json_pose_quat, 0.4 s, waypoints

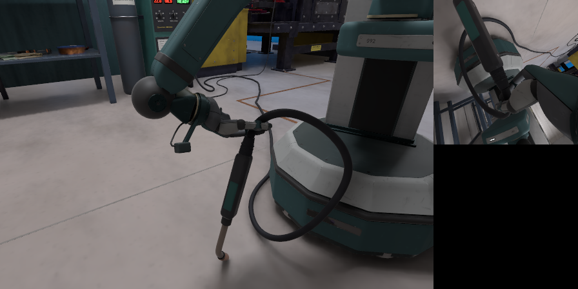R 413 -162 400, -47 88 -5, -71 -41 -58, 20, tips 13 25 126, 20 41 114, 4 78 126. Base. Camera 862 47 610, -72 -53 -45, -59 81 -2
{"arm": {"position": [0.413, -0.162, 0.400], "rotation": [0.518, -0.706, 0.168, 0.453], "gripper": 0.020, "thumb": [0.013, 0.025, 0.126], "index": [0.020, 0.041, 0.114], "middle": [0.004, 0.078, 0.126]}, "base": [0.000, 0.000, 0.000]}

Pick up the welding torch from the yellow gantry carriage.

{"arm": {"position": [0.410, -0.204, 0.397], "rotation": [0.544, -0.703, 0.183, 0.420], "gripper": 0.016, "thumb": [0.013, 0.028, 0.126], "index": [0.020, 0.040, 0.114]}}
